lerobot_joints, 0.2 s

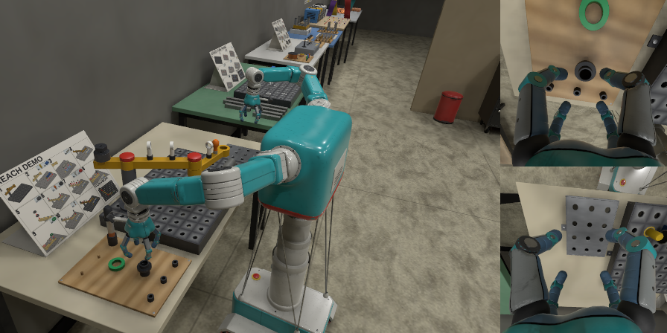R joints 84 83 -65 119 105 -92 -1, 395 -315 179, 0 1 -100, 54 84 1, 80, tips 0 -47 123, 47 0 123, 0 47 123, -47 0 123. L joints 71 112 -90 105 -76 66 -21, 330 581 68, 1 1 -100, 89 -45 1, 62, tips 0 38 123, 37 0 123, 0 -38 123, -37 0 123. Torso joints 380. Base. Camera -277 1207 868, 34 -79 -50, -90 -43 7
{"right_j1.pos": 84.1, "right_j2.pos": 82.6, "right_j3.pos": -65.2, "right_j4.pos": 119.0, "right_j5.pos": 105.0, "right_j6.pos": -92.0, "right_j7.pos": -1.2, "right_grip.pos": 64, "right_thumb_x.pos": 0.0, "right_thumb_y.pos": -46.7, "right_thumb_z.pos": 123.3, "right_index_x.pos": 46.9, "right_index_y.pos": 0.0, "right_index_z.pos": 122.7, "right_middle_x.pos": 0.0, "right_middle_y.pos": 47.1, "right_middle_z.pos": 122.9, "right_ring_x.pos": -47.2, "right_ring_y.pos": 0.0, "right_ring_z.pos": 123.0, "left_j1.pos": 71.5, "left_j2.pos": 111.7, "left_j3.pos": -90.0, "left_j4.pos": 105.5, "left_j5.pos": -76.3, "left_j6.pos": 65.9, "left_j7.pos": -20.8, "left_grip.pos": 49, "left_thumb_x.pos": 0.0, "left_thumb_y.pos": 37.9, "left_thumb_z.pos": 123.4, "left_index_x.pos": 37.5, "left_index_y.pos": 0.0, "left_index_z.pos": 123.1, "left_middle_x.pos": 0.0, "left_middle_y.pos": -37.8, "left_middle_z.pos": 123.0, "left_ring_x.pos": -37.5, "left_ring_y.pos": 0.0, "left_ring_z.pos": 123.1, "t1.pos": 380.3, "forward.pos": 0.0, "left.pos": 0.0, "turn_left.pos": 0.0}

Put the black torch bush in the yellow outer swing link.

{"right_j1.pos": 84.1, "right_j2.pos": 82.5, "right_j3.pos": -65.2, "right_j4.pos": 118.9, "right_j5.pos": 105.0, "right_j6.pos": -92.0, "right_j7.pos": -1.1, "right_grip.pos": 64, "right_thumb_x.pos": 0.0, "right_thumb_y.pos": -46.7, "right_thumb_z.pos": 123.3, "right_index_x.pos": 47.4, "right_index_y.pos": 0.0, "right_index_z.pos": 122.6, "right_middle_x.pos": 0.0, "right_middle_y.pos": 47.0, "right_middle_z.pos": 122.8, "right_ring_x.pos": -47.3, "right_ring_y.pos": 0.0, "right_ring_z.pos": 122.9, "left_j1.pos": 69.9, "left_j2.pos": 110.8, "left_j3.pos": -91.0, "left_j4.pos": 105.7, "left_j5.pos": -77.0, "left_j6.pos": 63.1, "left_j7.pos": -19.9, "left_grip.pos": 42, "left_thumb_x.pos": 0.0, "left_thumb_y.pos": 32.9, "left_thumb_z.pos": 123.4, "left_index_x.pos": 32.5, "left_index_y.pos": 0.0, "left_index_z.pos": 123.1, "left_middle_x.pos": 0.0, "left_middle_y.pos": -32.8, "left_middle_z.pos": 123.0, "left_ring_x.pos": -32.5, "left_ring_y.pos": 0.0, "left_ring_z.pos": 123.1, "t1.pos": 380.3, "forward.pos": 0.0, "left.pos": 0.0, "turn_left.pos": 0.0}
